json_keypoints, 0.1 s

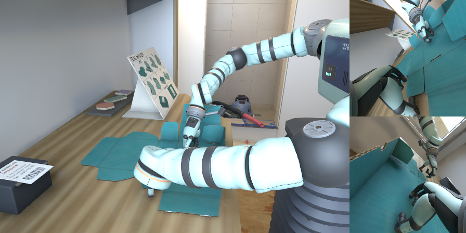R 480 -11 1, 1 1 -100, 38 93 1, 26, tips 14 13 90, 13 66 91, 5 36 62. L 582 187 5, 13 -27 -95, -41 86 -30, 25, tips 12 -14 90, 13 -66 91, 5 -36 63. Base. Camera 446 764 416, 11 -93 -35, -99 -11 0
{"right": {"points": [478.8, -11.8, 120.6, 471.0, -31.6, 0.3, 488.1, 10.5, 0.9], "thumb": [14.0, 13.1, 90.4], "index": [13.1, 66.1, 91.3], "middle": [5.1, 36.4, 62.1]}, "left": {"points": [566.3, 218.7, 119.5, 573.0, 205.7, -1.7, 591.2, 167.3, 11.6], "thumb": [11.8, -13.8, 90.1], "index": [13.2, -65.5, 91.0], "middle": [5.1, -36.3, 62.6]}, "base": [0.0, 0.0, 0.000]}

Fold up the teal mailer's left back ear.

{"right": {"points": [478.1, -11.5, 109.1, 469.0, -33.7, -10.9, 486.9, 11.4, -10.8], "thumb": [14.3, 12.1, 92.3], "index": [11.7, 69.8, 94.2], "middle": [5.6, 36.7, 61.5]}, "left": {"points": [567.5, 214.5, 114.6, 573.8, 201.3, -6.6, 592.4, 162.0, 7.2], "thumb": [13.8, -12.7, 91.1], "index": [13.8, -64.9, 91.7], "middle": [5.0, -36.6, 62.6]}, "base": [0.0, 0.1, 0.000]}
